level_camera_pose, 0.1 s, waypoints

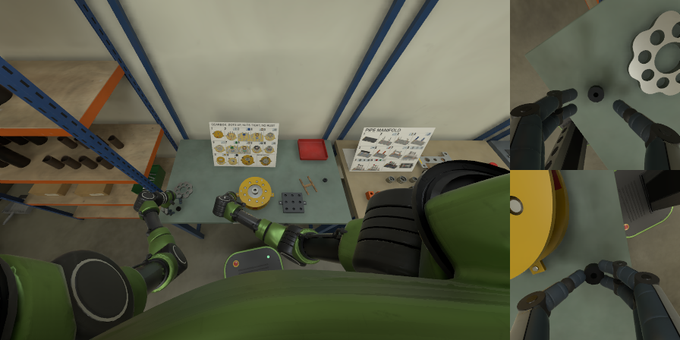R -127 951 293, 0 100 -4, -20 -4 -98, 16, tips 0 -21 143, 12 13 146, -12 13 146. L -455 957 302, -2 100 -4, 56 5 83, 48, tips 0 33 145, 12 -32 146, -12 -32 146. Base. Head -11 60. Camera 1828, 0 87 50, 100 0 0
R468738323500600496480496402016t500500500i500500500m500500500 L386739326498600496556505583048t500500500i500500500m500500500 B500500500 E500500

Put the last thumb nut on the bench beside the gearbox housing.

R467747321499600495475495403002t500525488i500475487m500478489 L386739325498600496556504583048i500501500 E502500
